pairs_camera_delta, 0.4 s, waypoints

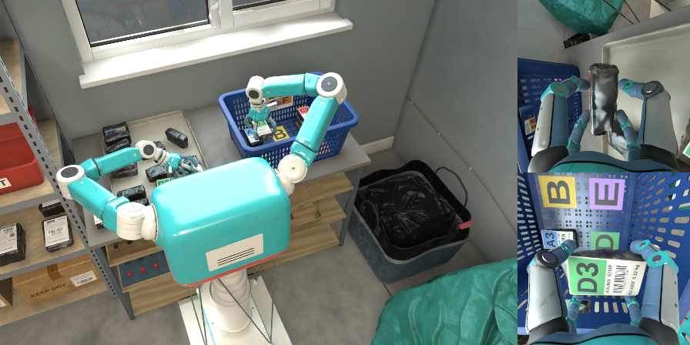R 10 -181 1823, 9 63 77, -36 74 -56, 96, tips 0 -57 124, 55 0 124, 0 53 124, -52 0 123. L -273 1 1803, 74 42 52, -32 91 -28, 58, tips 0 36 123, 35 0 123, 0 -35 123, -35 0 123. Base. Camera 1447, 0 -67 -75

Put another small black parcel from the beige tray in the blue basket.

R: position x=+6 y=+68 z=+84 rotation rx=+0.4 ry=+1.2 rz=+1.0 grip=-15 thumb thumb_x=+0 thumb_y=+11 thumb_z=+0 index index_x=-22 index_y=-3 index_z=-1 middle middle_x=+3 middle_y=-20 middle_z=-1 ring ring_x=+18 ring_y=-3 ring_z=-1 | L: position x=+1 y=+4 z=+1 rotation rx=+0.4 ry=+0.5 rz=+0.2 grip=-15 thumb thumb_x=+0 thumb_y=-13 thumb_z=-3 index index_x=-19 index_y=+0 index_z=-7 middle middle_x=+0 middle_y=+20 middle_z=-6 ring ring_x=+21 ring_y=+0 ring_z=-6
